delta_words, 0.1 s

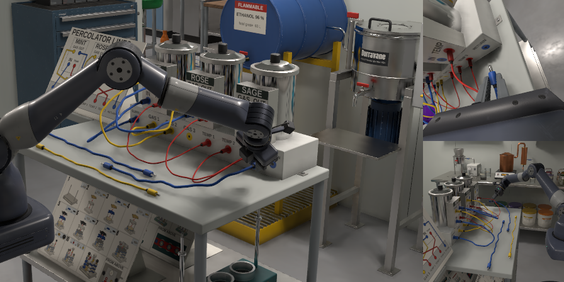R 131 630 1687, 6 73 68, 63 50 -59, 15. Base. Camera 703, 1 32 95, 100 -2 0

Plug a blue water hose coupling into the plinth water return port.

R right 1 down 22 away 19 tipaway 0 close 15 B500500500
